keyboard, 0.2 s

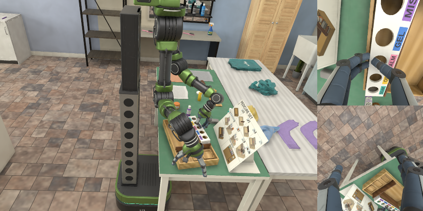R 193 790 689, 0 100 0, -89 0 46, 126, tips 0 -75 146, 12 74 147, -12 74 147. L 364 958 1202, 3 100 2, -97 3 -22, 0, tips 0 9 145, 12 -7 146, -12 -7 146. Base. Camera 1866, 4 56 83, 100 -7 0

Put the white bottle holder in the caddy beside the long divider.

L> d1 j1
